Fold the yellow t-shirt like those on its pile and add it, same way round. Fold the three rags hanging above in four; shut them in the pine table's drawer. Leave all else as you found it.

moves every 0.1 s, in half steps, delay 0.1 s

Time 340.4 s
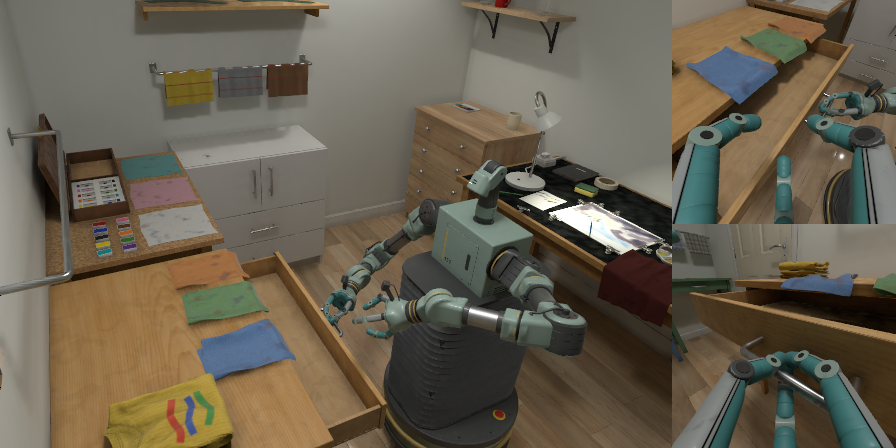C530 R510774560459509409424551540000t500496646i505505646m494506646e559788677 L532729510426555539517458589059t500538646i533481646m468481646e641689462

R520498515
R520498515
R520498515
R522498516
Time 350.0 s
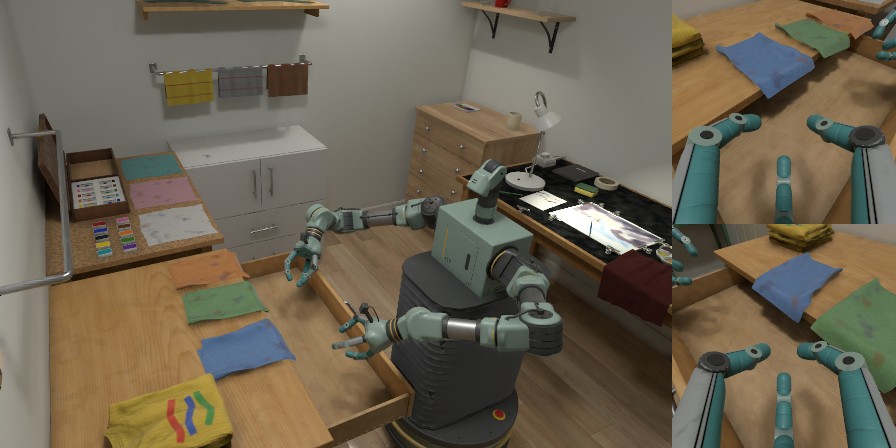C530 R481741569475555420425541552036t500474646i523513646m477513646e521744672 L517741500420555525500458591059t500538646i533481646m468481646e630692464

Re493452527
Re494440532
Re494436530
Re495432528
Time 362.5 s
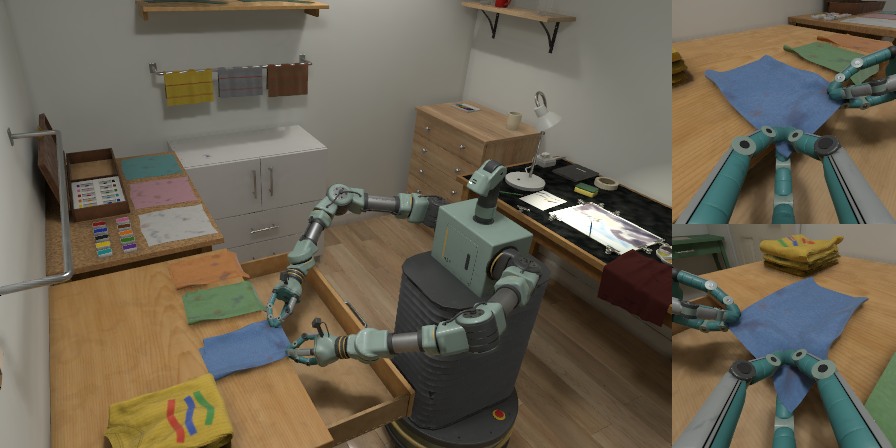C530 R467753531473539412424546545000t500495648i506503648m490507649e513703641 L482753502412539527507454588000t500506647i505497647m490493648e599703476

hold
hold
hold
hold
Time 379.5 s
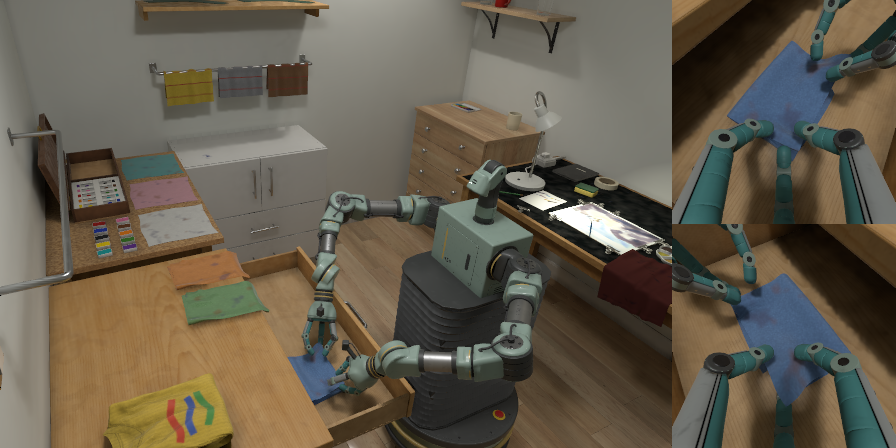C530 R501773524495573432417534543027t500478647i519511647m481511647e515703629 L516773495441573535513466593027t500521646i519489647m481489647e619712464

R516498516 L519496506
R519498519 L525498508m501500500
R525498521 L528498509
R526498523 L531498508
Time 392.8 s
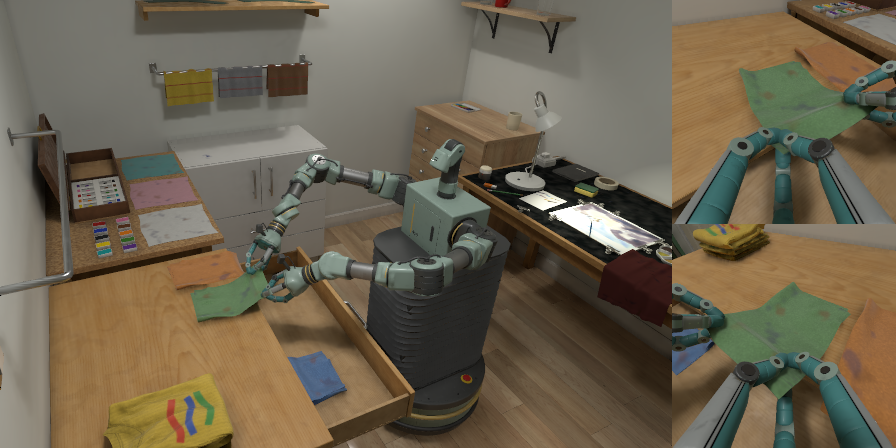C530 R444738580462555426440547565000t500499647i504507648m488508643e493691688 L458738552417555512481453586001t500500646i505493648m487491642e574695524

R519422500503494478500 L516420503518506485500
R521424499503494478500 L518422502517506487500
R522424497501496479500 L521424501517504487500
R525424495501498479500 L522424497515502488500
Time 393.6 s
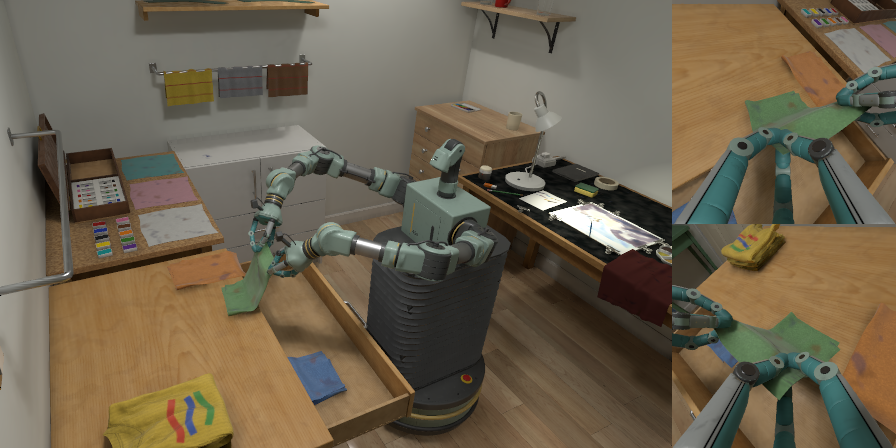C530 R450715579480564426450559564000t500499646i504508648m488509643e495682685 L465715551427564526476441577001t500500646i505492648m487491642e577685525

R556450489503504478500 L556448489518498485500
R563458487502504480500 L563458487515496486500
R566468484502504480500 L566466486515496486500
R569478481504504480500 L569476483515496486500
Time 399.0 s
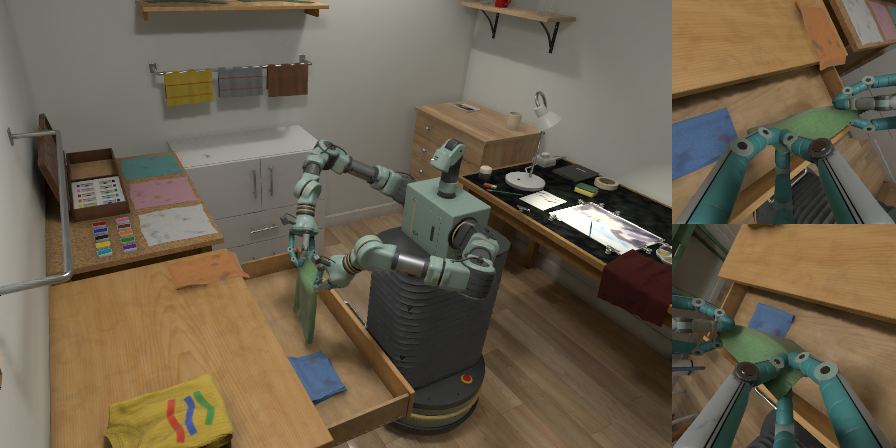C530 R485723567495572431468564570000t500499646i504508648m488509643e499675678 L499723540441572536461435566001t500500646i505492648m487491642e603689509

R493544496501494504500 L493544496497506503500
R483546494501494504500 L485546495495506503500
R477542492500494506500 L477542492494506504500
R476540490500492506500 L474538489492508504500
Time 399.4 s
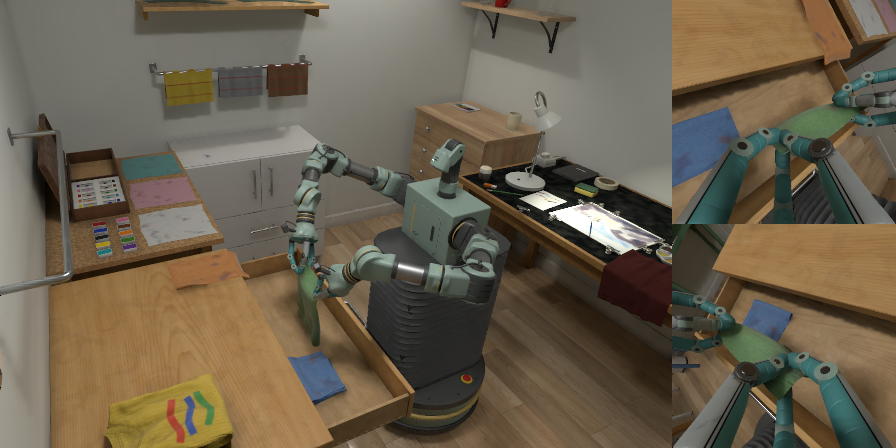C530 R483730566496573431464563569000t500499646i504508648m488509643e498679676 L497730539441572536464436568001t500500646i505492648m487491642e602693509

R473536487499492508500 L470536488492508504500
R469536486499492508500 L469534486492508504500
R466534487500494506500 L468534487494506504500
R466534487500494506500 L466534487494506504500
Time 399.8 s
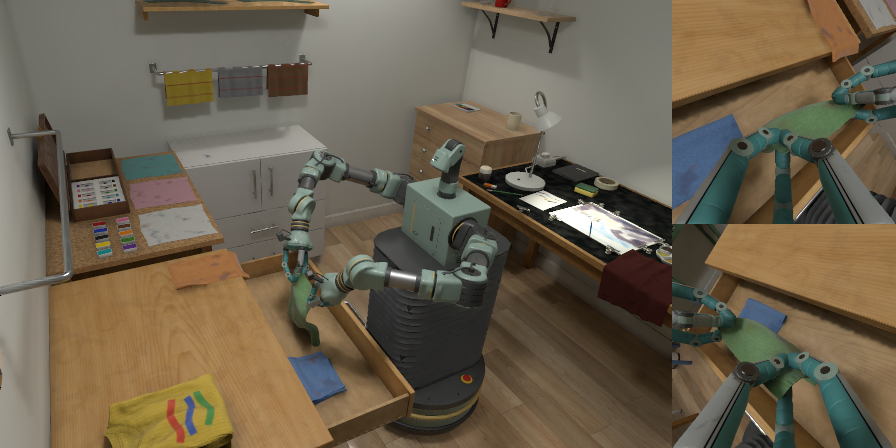C530 R478736564496572431459561567000t500499646i504508648m488509643e496685673 L492736537441572536469438572001t500500646i505492648m487491642e598696510

R466534487500494506500 L466534487495506503500
R468534487499494508500 L466534487492506504500
R468534487501492509500 L468534487492508504500
R468534487501492509500 L468534487492508504500
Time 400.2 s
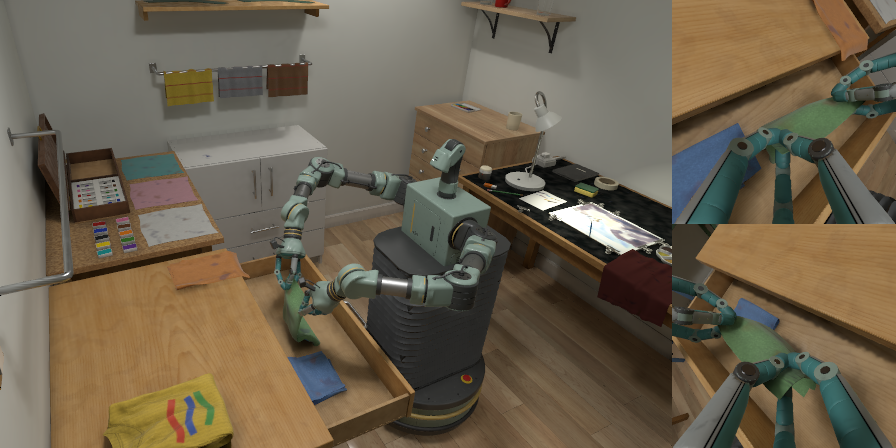C530 R472742561495573431454560566000t500499646i504508648m488509643e495691670 L487742534441572536472440575001t500500646i505492648m487491642e592700511

R468534487501492509500 L468534487492508504500
R468534487501492509500 L468534487492508504500
R468534487501490509500 L468534487491508503500
R468534487501490509500 L468534487490508505500
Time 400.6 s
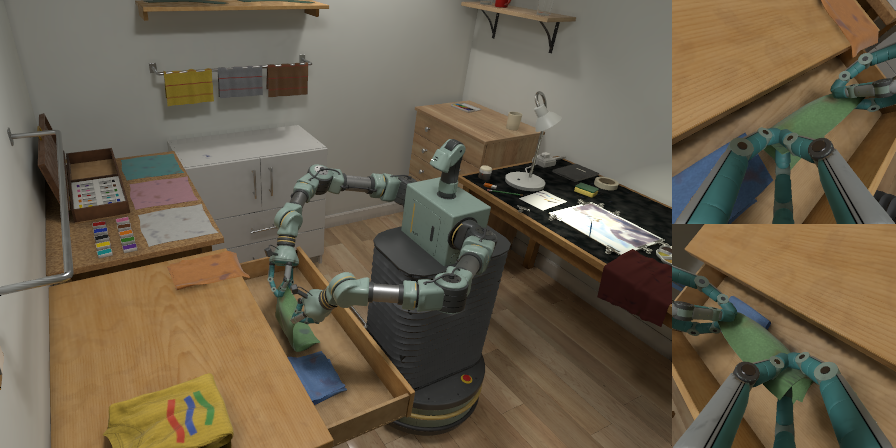C530 R467748559495573432448557564000t500499646i504508648m488509643e494697665 L481748532441572536477443579001t500500646i505492648m487491642e587704513

R468534487501492509500 L468534487490508505500
R470534488501492509500 L468534487492508506500
R474530489499494508500 L474528489492508504500
R479522493500494506500 L479522493
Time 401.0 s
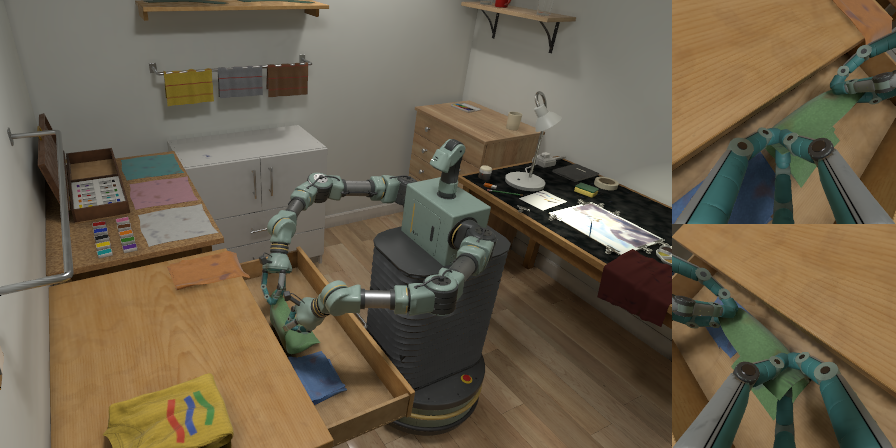C530 R462754557495573432443554562000t500499646i504508648m488509643e495703661 L476754529441573535482446582001t500500646i505492648m487491642e582708516

R489512496 L488512498
R494504500
hold
L501498503
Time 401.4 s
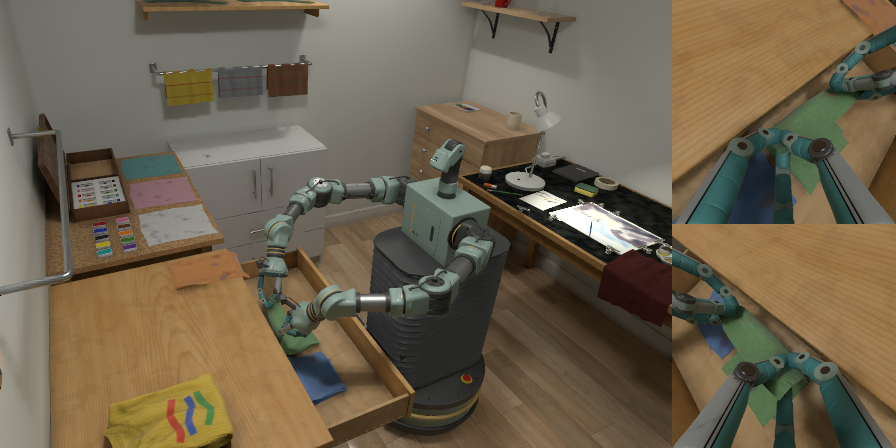C530 R460756556495573432441553561000t500499646i504508648m488509643e495705659 L474756529441573535483447583001t500500646i505492648m487491642e580709517

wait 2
R507502504499498502500 L507502504497502501500
R512508508501496504500 L510508508496504501500
R519518513500494506500 L518518510495508503500
R524526516499492508500 L523526514492510504500
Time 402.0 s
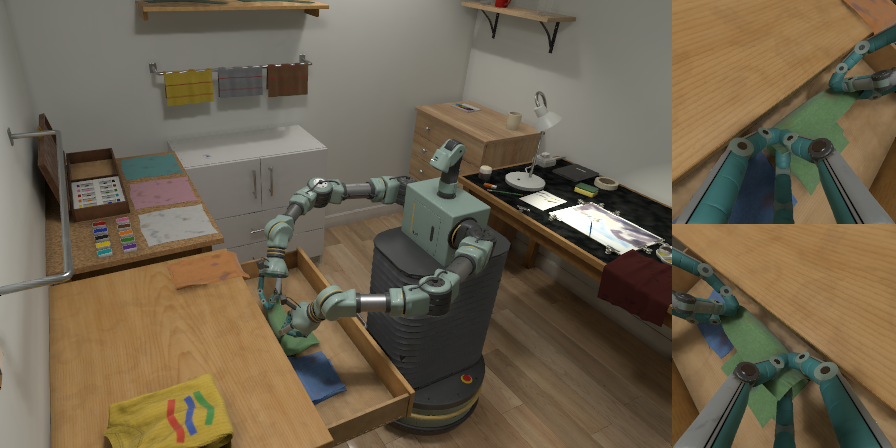C530 R461757556495573432440552560000t500499646i504508648m488509643e495705660 L475757529441573535485448584001t500500646i505492648m487491642e580710517

R528532518499490508500 L527532515492510506500
R530534518501488509500 L530532518490510505500
R530532518501488511500 L530532518490512505500
R529532520501488511500 L532532519490512505500
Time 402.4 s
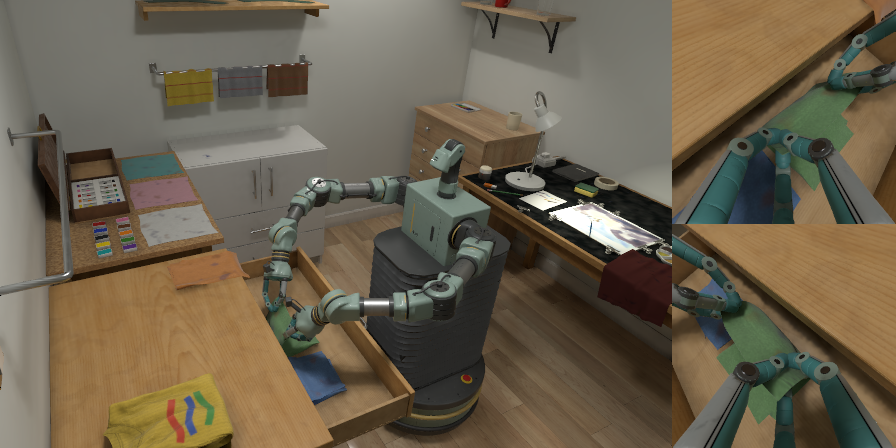C530 R465762558495573432434549557000t500499646i504508648m488509643e493707664 L479762531441573535491451587001t500500646i505492648m487491642e585713514

R532532519500488513500 L532532519490514505500
R531532521500486513500 L532532519489514507500
R531530521502486513500 L531530521489514507500
R533530521502486513500 L533528521487514506500
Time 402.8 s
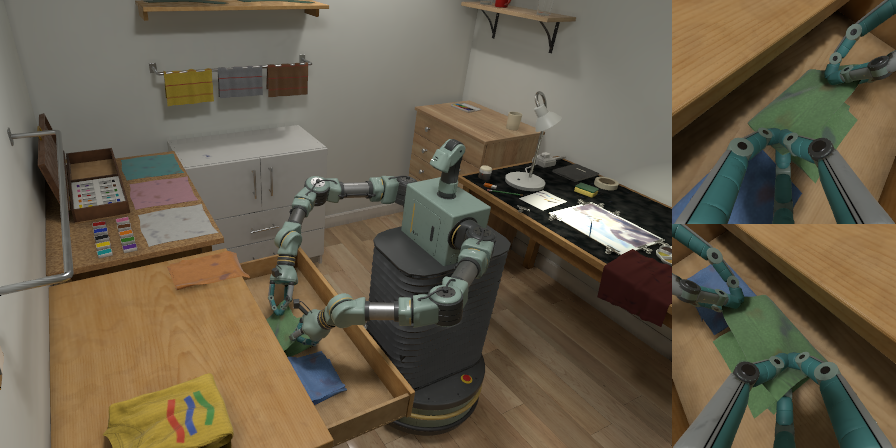C530 R469768561495573432427544553000t500499646i504508648m488508643e492708668 L483768534441573535499456590001t500500646i505492648m487491642e589715512

R535526522502486513500 L535526522489514507500
R536522525501486511500 L537524523490512505500e520502490
R538518525501488511500e497492516 L539520523490512505500e521502486
R540516526501490509500e499484510 L539514523490510505500e521498488
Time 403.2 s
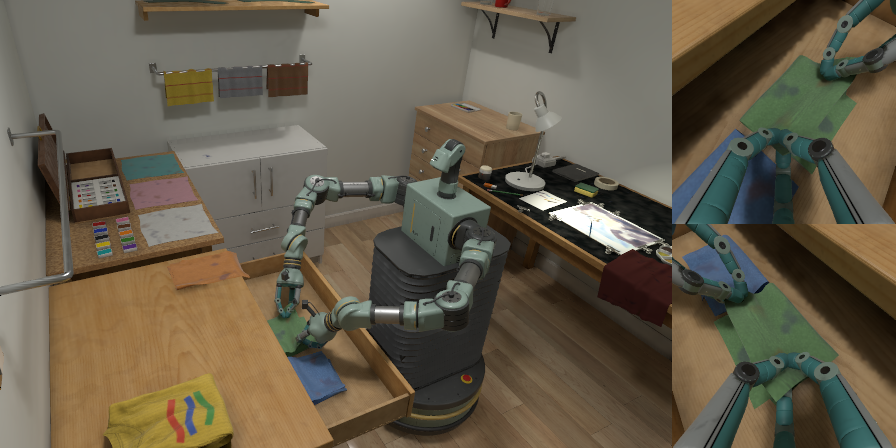C530 R474772564495573432421538547000t500499646i504508648m487508644e492707671 L489772537441573535507461592001t500500646i505492648m487491642e593716510

R537510523499490508500e499484508 L535510520492510504500
R530506518500492506500e499490508 L530506516494508504500
R519502513e499498508
L511500506
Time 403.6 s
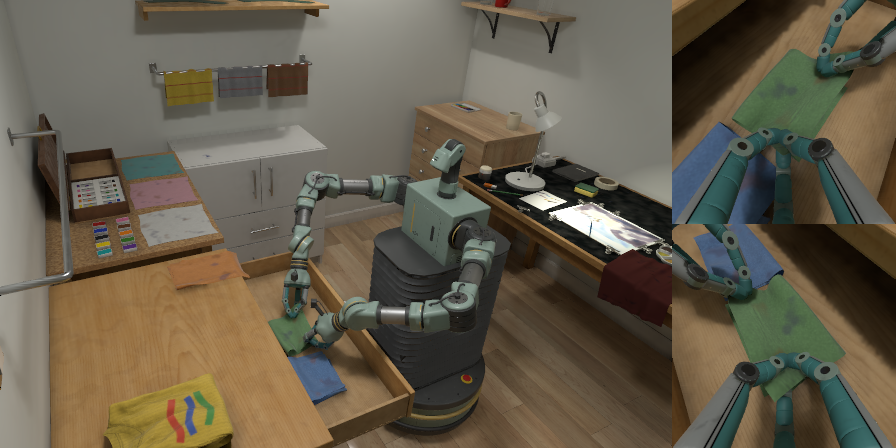C530 R480774567495573432417535543000t500499646i504508648m487508644e492704672 L494774540441573535512465593001t500500646i505492648m487491642e597716508

hold
R503498505
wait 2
Rt500522484i472479473m521487485 Lt500479485i471521473m517511489
R501494503t500505493i487488487m511493494 L502494501t500495494i486512487m509506496
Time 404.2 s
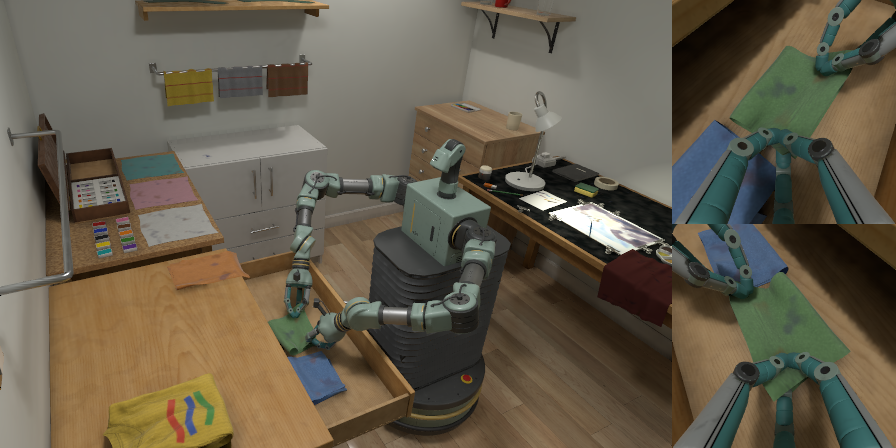C530 R480774567495573432416534543000t500499647i504508648m487508644e492704672 L494775540441573535513466593001t500500646i505492648m487491642e597716508

R501492503t500487499i506500497m499500501 L502492501t500514499i505501496m499500502
R501490503t500483500i514504499m495503503 L502490501t500518501i513496499m495497505
R503490503t500482501i515506500m494505504 L503490503t500518501i513495500
R505490504t500489501i510504501 L503490505i510496502
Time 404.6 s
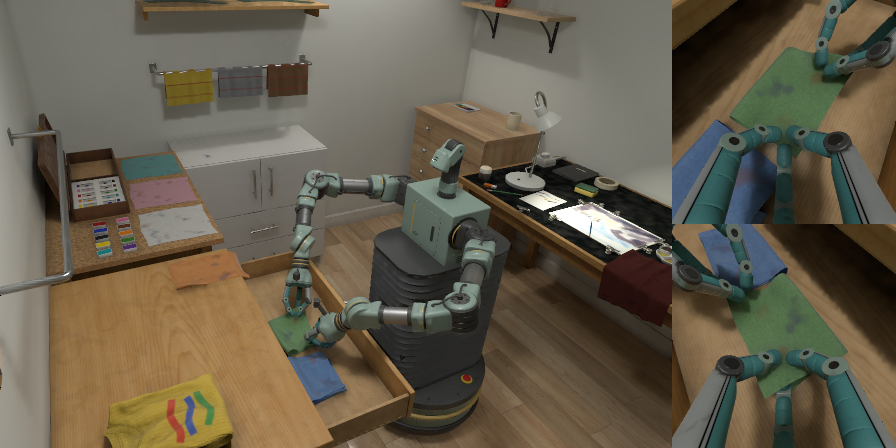C530 R480774567495573432416534543020t500482646i515509646m484509646e492704673 L495774540441573535513466593020t500518646i515491646m483490646e597715508

R507490504t500496501 L504490506t500504500i504499500
R507492504i500500501 L506492506
R510494508t500501500 L509492505t500499500
R513496511 L513494504
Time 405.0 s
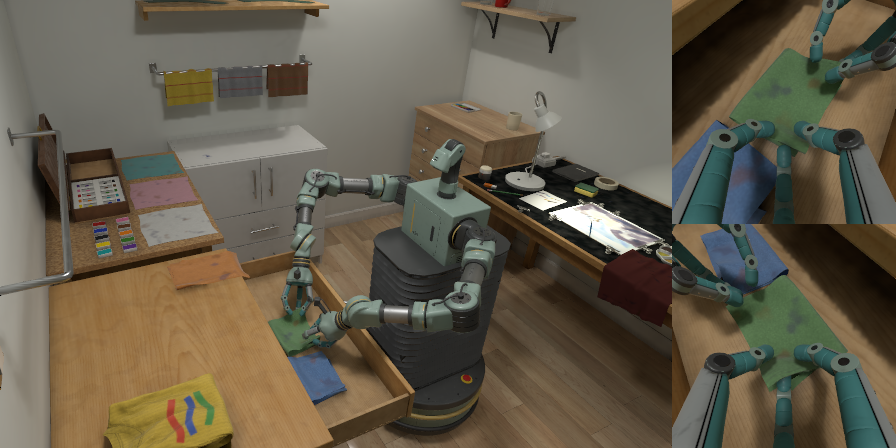C530 R481773568495573432416534543027t500478647i519511647m481511647e492703673 L495773540441573535513466593026t500522646i518490646m482490647e598715508

R516498514 L519496506
R522498518 L525498508
R525498521 L530498510
R525498525 L533498509
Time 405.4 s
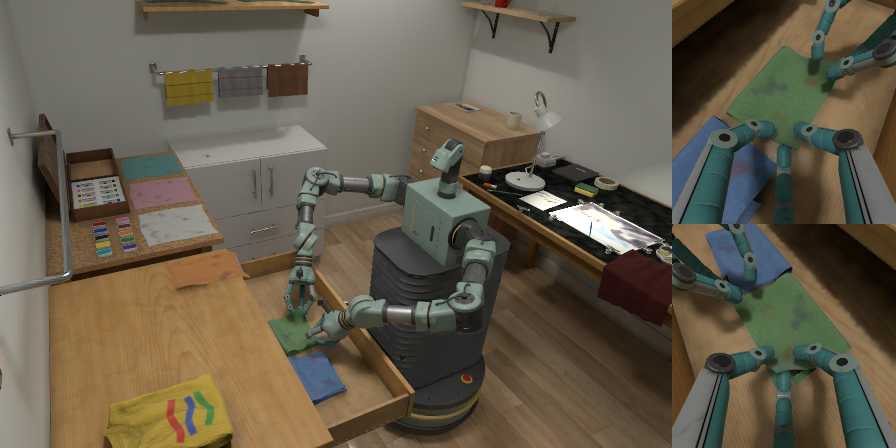C530 R483773570495573432416534543026t500479647i518510647m481511647e492701675 L498773541441573535513466593026t500521646i518490646m482490647e601714507

R523496526 L534496507
R523492526 L532492504
R522484524 L530484506
R520474523 L528472503
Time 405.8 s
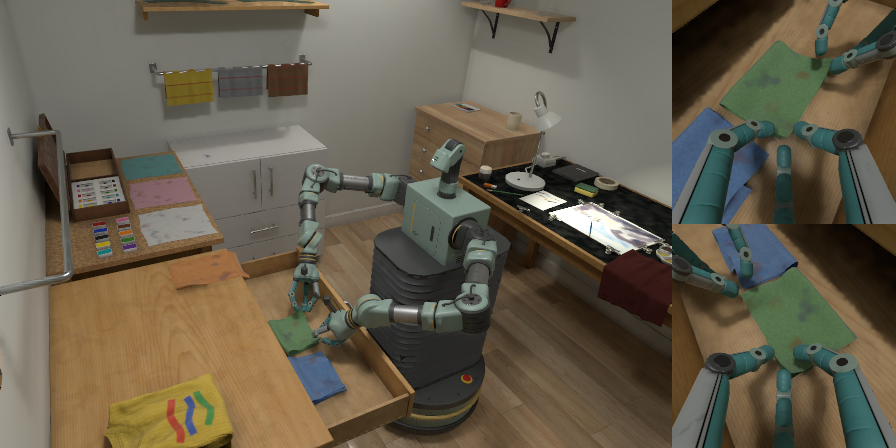C530 R487772574495573432416534543026t500479647i518510647m481511647e491699678 L503772542441573535513466593026t500521646i518490646m482490647e605714505

R514456521 L523456501
R509440518e507458517 L517438499
R502426513 L509424497
R497418508 L503416497
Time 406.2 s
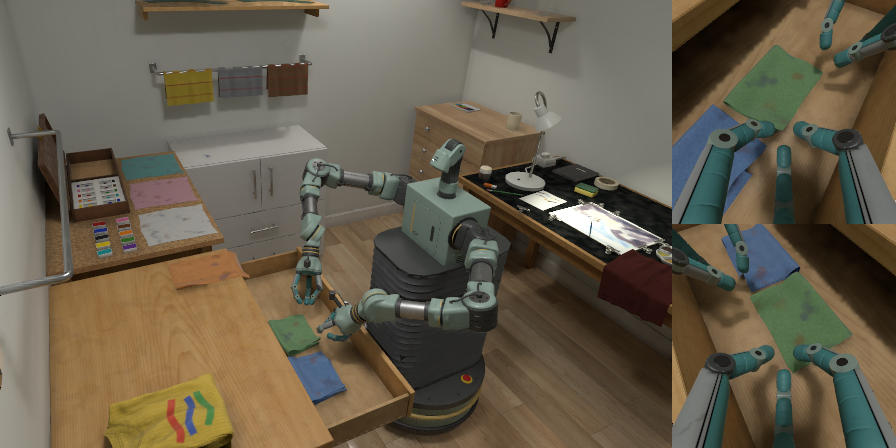C530 R488764576495573432416534543026t500479647i518510647m481511647e492693682 L506764541441573535513466593026t500521646i518490646m482490647e609710504

R494412504 L497412495
R494412500 L493410496
R494420498 L492420497
R494436498 L492434499
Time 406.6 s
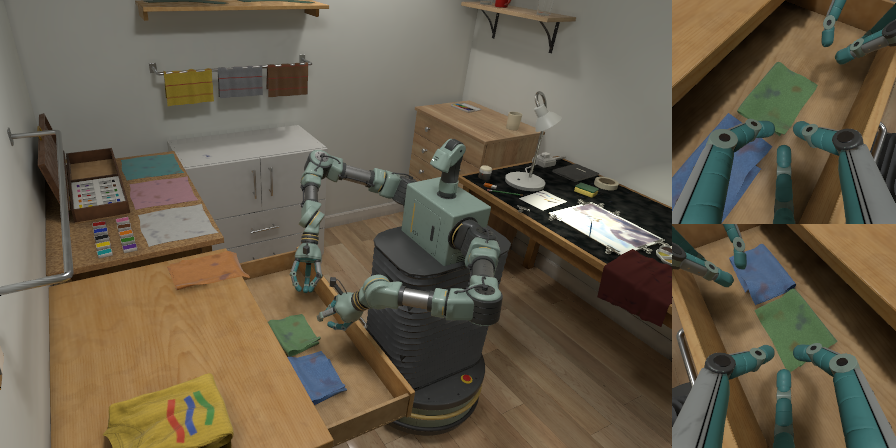C530 R487751576495573432416534543026t500479647i518510647m481511647e494687684 L506751540441573535513466593026t500521646i518490646m482489647e609704505

R496458499 L494458500
hold
L499490502
hold
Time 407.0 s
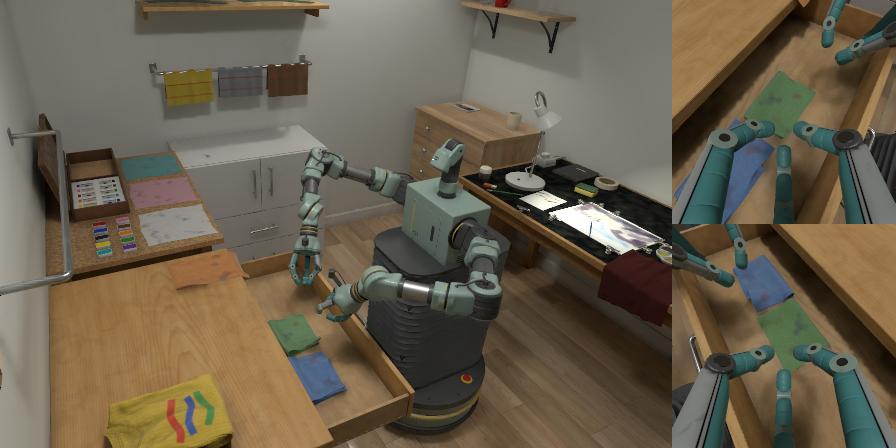C530 R486746576495573432416534543026t500479647i518510647m481511647e495685684 L505746540441573535513466593026t500521646i518490646m482489647e608702505

hold
hold
B500499500
B500492500
B500478500
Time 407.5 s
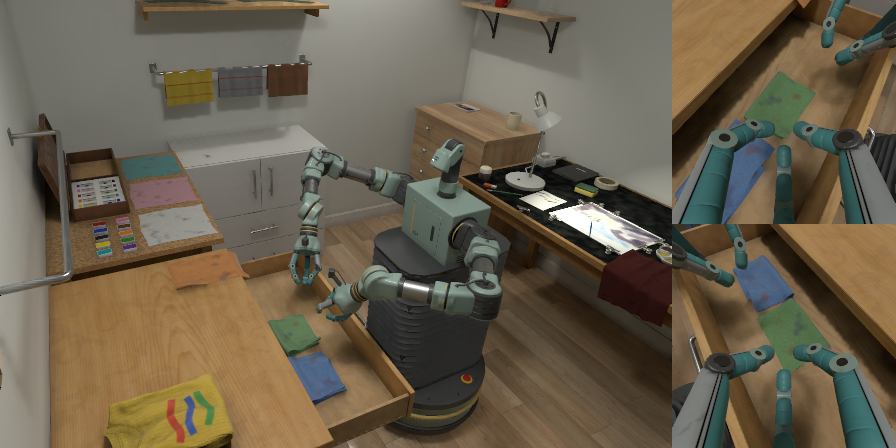C530 R486746576495573432416534543026t500479647i518510647m481511647e494685685 L505746540441573535513466593026t500521646i518490646m482489647e608702506

B500463500
B500450500
B500442500
B500440501
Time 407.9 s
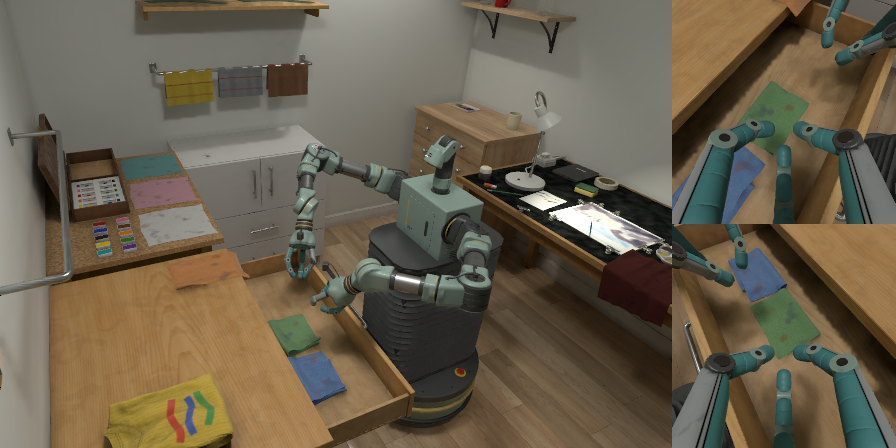C530 R478746591495573432416534543026t500479647i518510647m481511647e485685703 L497746555441573535513466593026t500521646i518490646m482489647e599702523

B500443501
B500451500
B500462500
L503498497500500500500 B500477500
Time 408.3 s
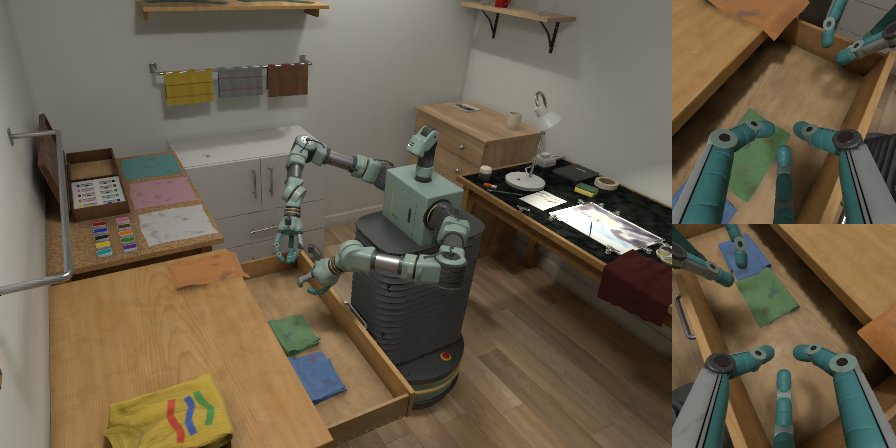C530 R468746611496573432416535542026t500479647i518510647m481511647e476685720 L486746575441573535513466593026t500521646i518490646m482489647e590702541

hold
hold
hold
hold
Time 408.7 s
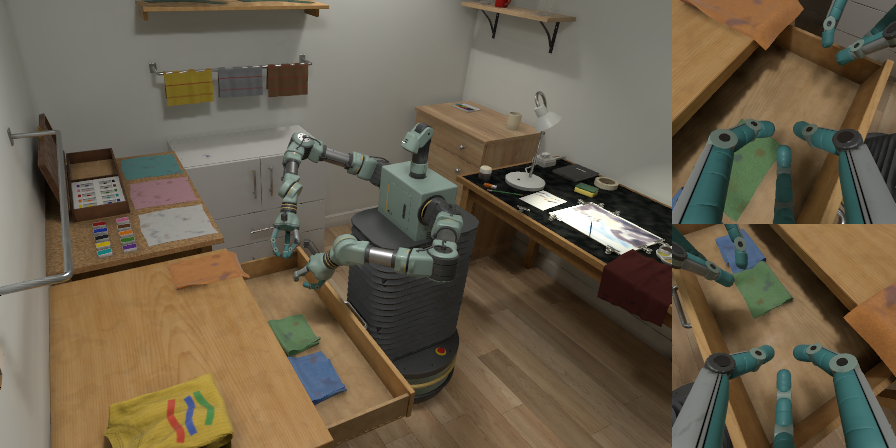C530 R467746613496573432416534542026t500479647i518510647m481511647e475685722 L485746577441573535513466593026t500521646i518490646m482489647e589702543

L499496508
hold
hold
hold
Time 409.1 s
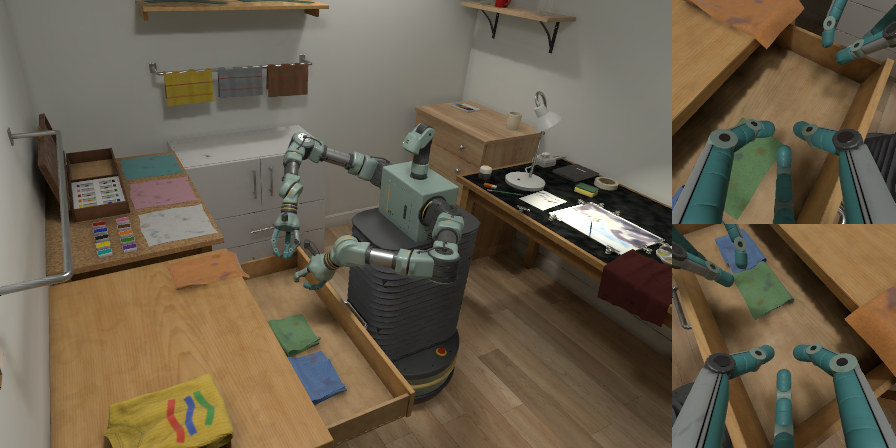C530 R466746614496573432416534542026t500479647i518510647m481511647e475685722 L485746578441573535513466593026t500521646i518490646m482489647e589702543

R494498506497502501500t500498500i502501500m498501500 L492498506501498503500t500503500i502498500m498499499
R481498513496504501500t500489500i509506500m491505500 L480498515501496504500t500511500i509494500m490494499
R465500524493508502500t500481500i516510500m484509500 L465500524502492507500t500519500i516490500m483490499
R450502530491510501500t500482500i517510500m484509500 L451502532504490508500t500518500i516491500m484490500
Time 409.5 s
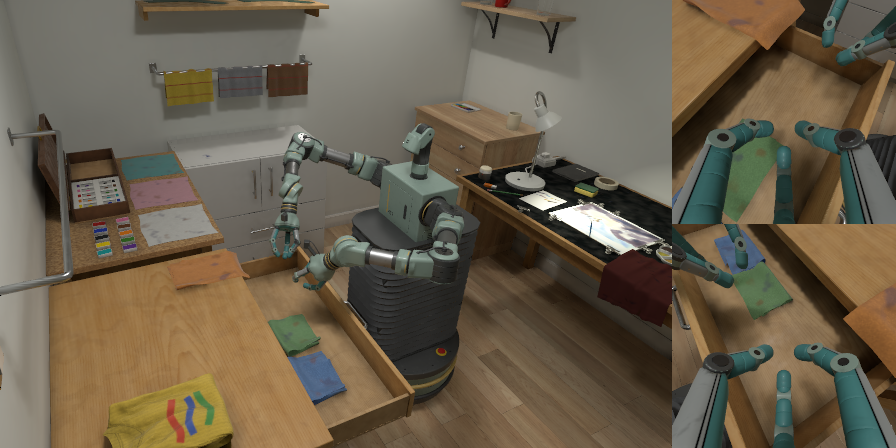C530 R465746615495572431417535543038t500472647i523513647m477513647e474686724 L483746579440572534512466593039t500528647i523487646m477487646e587702544

R443502534489512503500 L444502536505488510500
R441502533489514503500 L439502537504486512500
R440502535489514503500 L439500537504486512500m498499500
R440502535489514503500 L439502537504486512500
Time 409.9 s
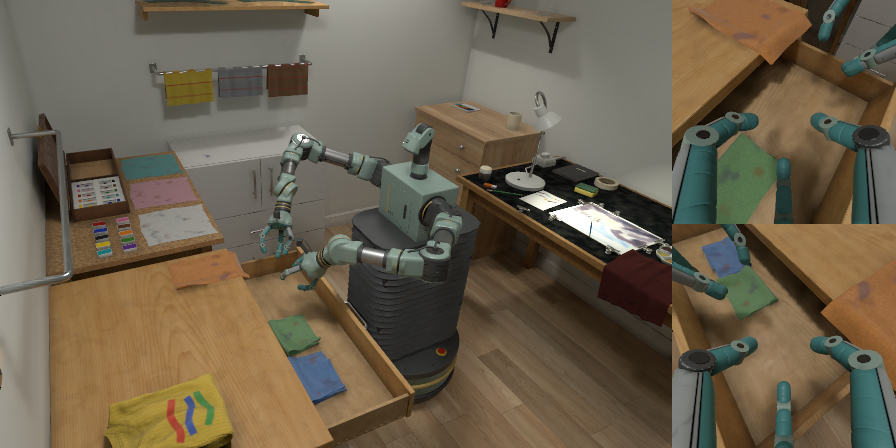C530 R456747619489568428419536546069t500457647i537522647m463521647e473689730 L474747584434568532508464593069t500543646i536479646m464479646e580703546

R440502535488514504500 L439502539504486512500
R440502535488514504500 L439502539504486512500
R441502533488514504500 L439502539504486512500
R441502533489514503500 L439502537504486512500
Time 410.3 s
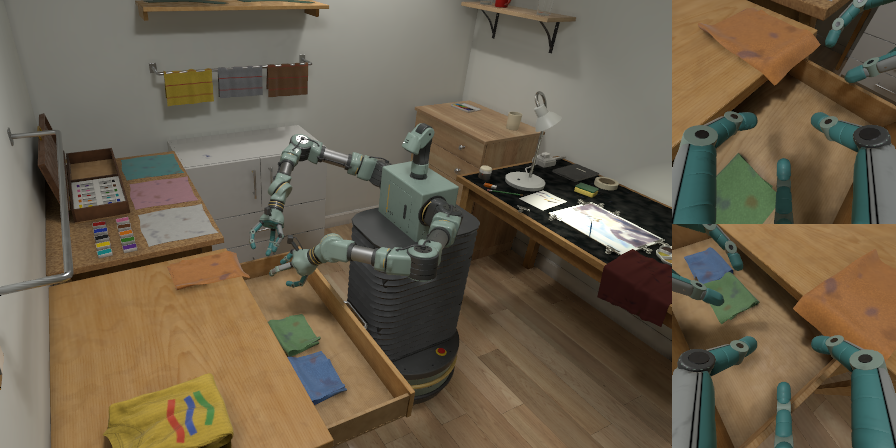C530 R446748625482563425422538550070t500457647i538522647m463521647e473693736 L464747589428563528503462592069t500543646i537479646m463478646e572704549

R441500533487514502500 L439504537504486512500
R441502533489514503500 L439502537504486512500
R443502534489514503500e499522521 L439502537504486512500e441516531
R443502534488514504500 L440502535504486512500
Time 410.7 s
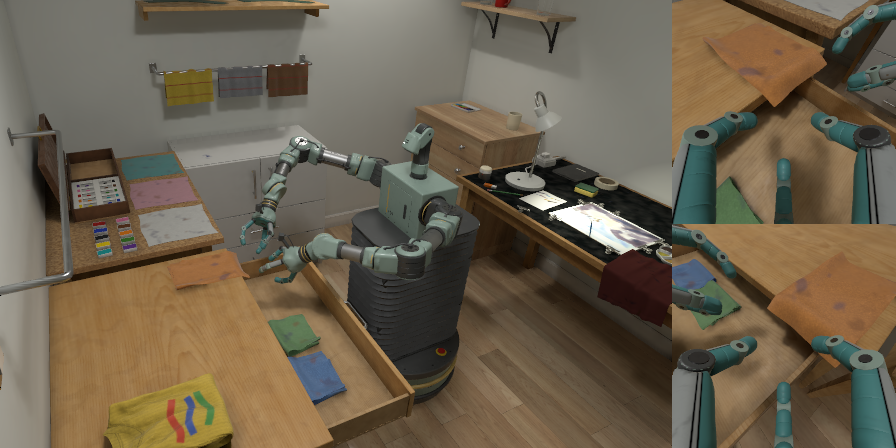C530 R434748630475558422426540554070t500457647i538522647m463521647e472697741 L453748595422558524498459591069t500543646i537479646m463478646e563707553

R451502528489512503500 L450500532503488509500
R461500523491510503500 L460500525504490508500
R477498513 L476500515
R491496508497504501500
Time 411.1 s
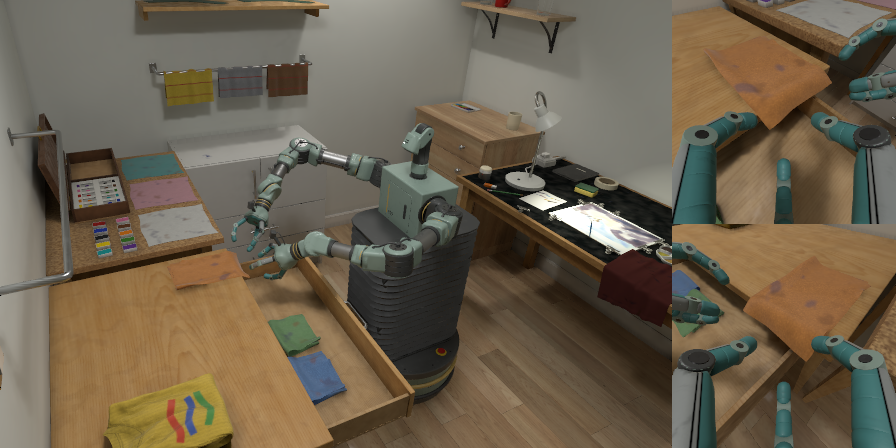C530 R427748634470553421428542555070t500457647i538522647m463521647e473699744 L446749599418554520495458590069t500543646i537479646m463478646e557709557

L499498504499498502500
hold
hold
L502496501
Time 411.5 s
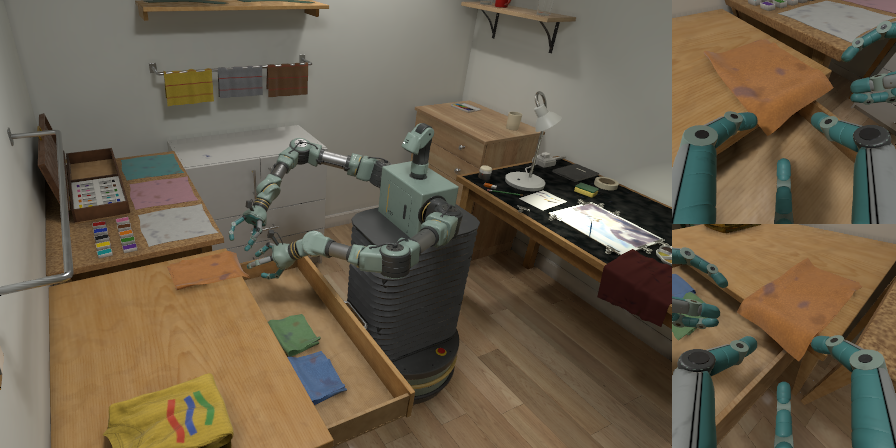C530 R426748634469553421429543556070t500457647i538522647m463521647e473699744 L445749600418553519494457590069t500543646i537479646m463478646e557710558

hold
hold
R505498497
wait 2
R505498497
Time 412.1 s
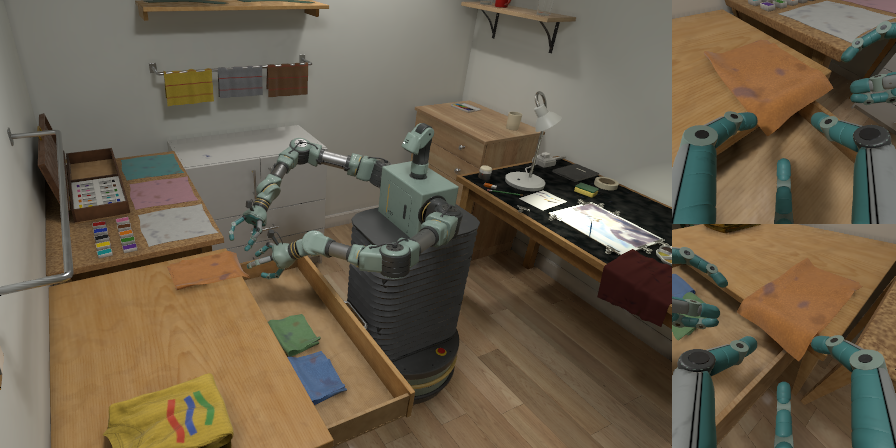C530 R426748634469553421429543556070t500457647i538522647m463521647e473699744 L445749600418553519494458590069t500543646i537479646m463478646e557710558

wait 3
Rt500498500i501500500m498501500 L502498501t500502500i502499500m498499500
R503500499 L500502500
R501504496 L496506501
R500508494 L493508502
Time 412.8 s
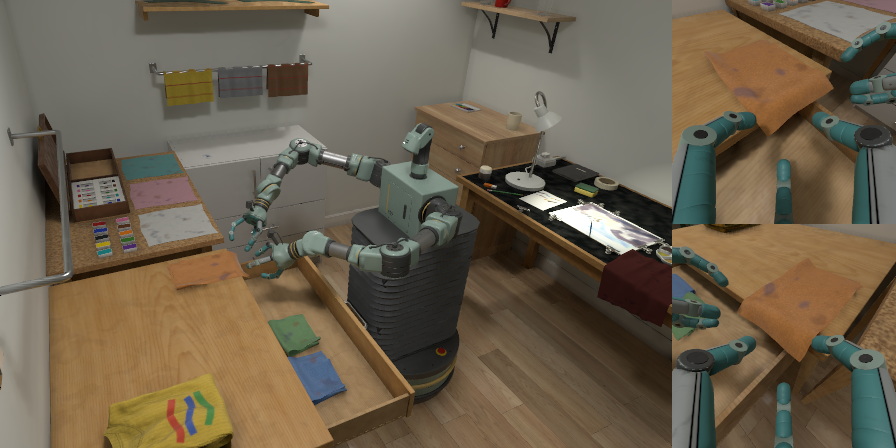C530 R426749634469553421429543556072t500456647i538522647m462522647e472699743 L444749600418553519494458590073t500545646i538478646m462478646e556710558

R499510491 L493508502
R499510491 L491508501
R497508489 L491508501
R497508491 L491508501
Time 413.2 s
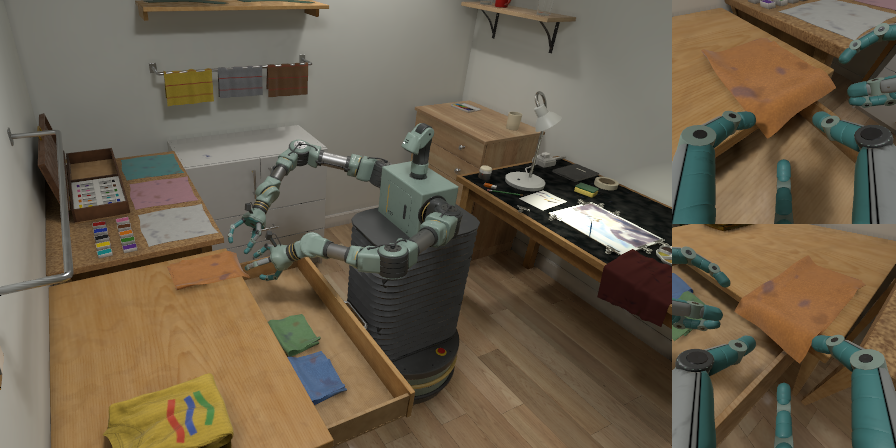C530 R426751633469553421429543556072t500456647i538522647m461522647e472701742 L442751600418553519494458590073t500545646i538478646m462478646e555711559

R497508491 L491508501
R497508491 L491508501
R499506491 L491506501
R497506489 L491506501
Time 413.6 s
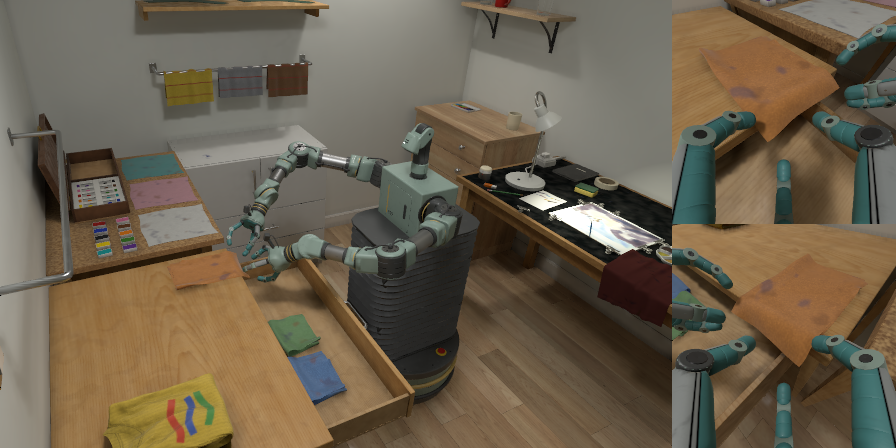C530 R424752631469553421429543556072t500456647i538522647m461522647e471702740 L441753600418553519494458590073t500545646i538478646m462478646e553712560

R497504489 L489506501
R496504488 L489506501
R497504491 L489506501
R495504490 L489504501
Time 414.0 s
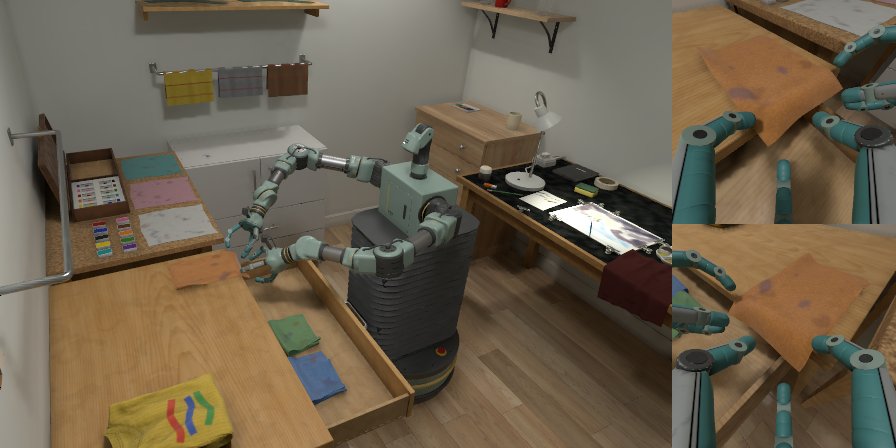C530 R423754629469553421429543556072t500456647i538522647m461522647e471703738 L438754600418553519494458590073t500545646i538478646m462478646e552713561

R495504490 L488502498
R496502488 L487500500
R496502488 L488500498
R496500488 L487500500
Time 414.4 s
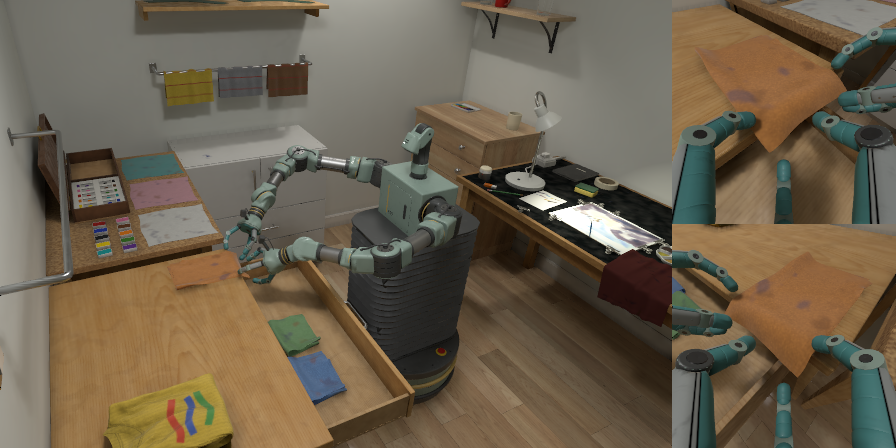C530 R422754627469553421429543556072t500456647i538522647m461522647e471705736 L436755600418553519494458590073t500545646i538478646m462478646e550713563

R496500488 L487500500
R493500489 L487500500
R493498489 L488500498
R493498489 L488498498
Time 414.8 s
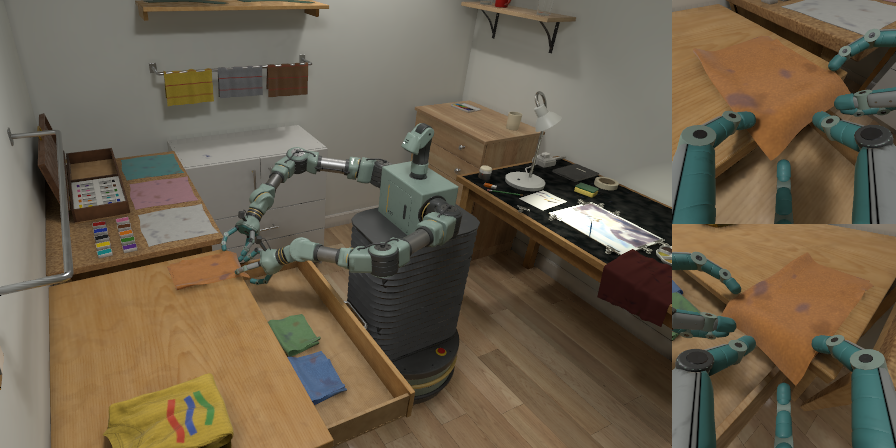C530 R420755626469553421429543556072t500456647i538522647m461522647e470706733 L434755599418553519494458590073t500545646i538478646m462478646e548714565

R494496487 L488498498
R494496487 L488496498
R493498489 L488498498
R493498489 L488498498
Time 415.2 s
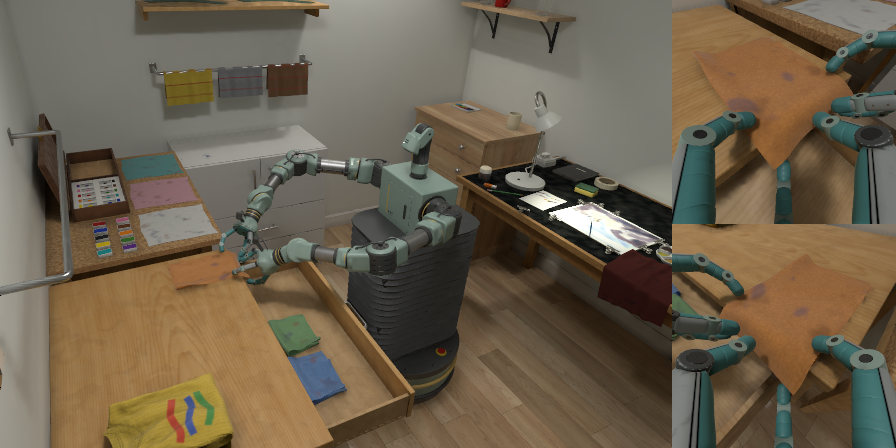C530 R418755624469553421429543556072t500456647i538522647m461522647e470708731 L431755599418553519494458590073t500545646i538478646m462478646e547714566

R493496489 L488498498
R493496489 L487496500
R495496490 L490496499
L494496500
